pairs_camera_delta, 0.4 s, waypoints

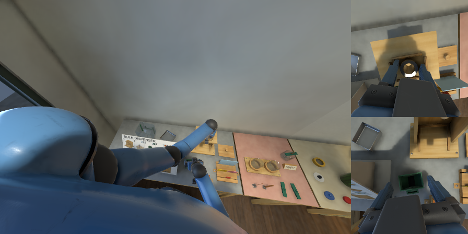R 124 326 856, -2 13 99, 100 -3 3, 94. L 246 140 920, 12 40 91, 88 38 -29, 56. Base. Camera 1003, 0 -61 -79

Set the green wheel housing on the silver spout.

R: position x=+0 y=-2 z=+6 rotation rx=+0.0 ry=+0.1 rz=+0.2 | L: position x=-3 y=-12 z=-16 rotation rx=+0.2 ry=+0.0 rz=+0.0 grip=+6 | base forward=+0 left=+0 turn_left=+0.0
